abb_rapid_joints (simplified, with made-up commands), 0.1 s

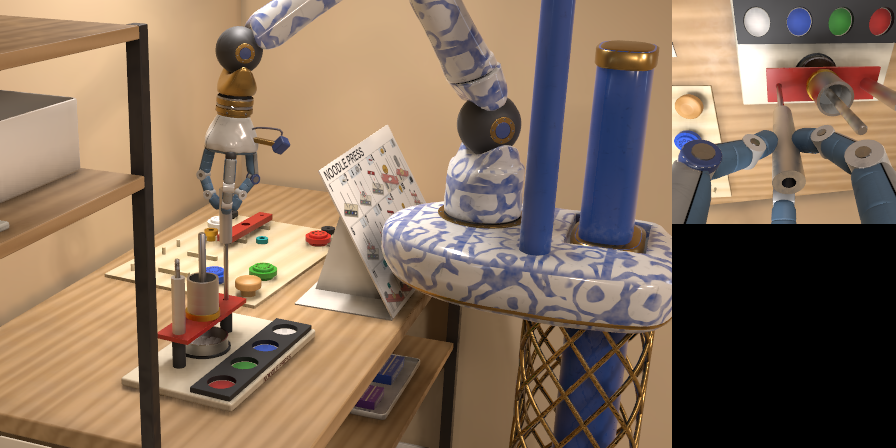R joints -39 23 2 101 -1 50 -16, 426 306 244, 7 6 -100, 55 83 9, 14, tips 0 -14 146, 14 8 146, -13 7 145. Torso joints 593. Base. Camera -262 1713 725, 32 -90 -31, -94 -34 3
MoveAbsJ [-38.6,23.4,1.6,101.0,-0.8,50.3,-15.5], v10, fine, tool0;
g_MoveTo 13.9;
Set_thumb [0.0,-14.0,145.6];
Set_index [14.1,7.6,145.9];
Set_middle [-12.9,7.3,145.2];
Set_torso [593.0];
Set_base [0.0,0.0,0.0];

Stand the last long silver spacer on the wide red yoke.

MoveAbsJ [-38.6,25.5,1.7,103.0,-1.0,46.3,-15.4], v150, fine, tool0;
g_MoveTo 0.4;
Set_thumb [0.0,0.9,137.6];
Set_index [-5.5,-3.9,133.0];
Set_middle [3.4,-1.1,135.4];
Set_base [-0.1,0.1,0.0];
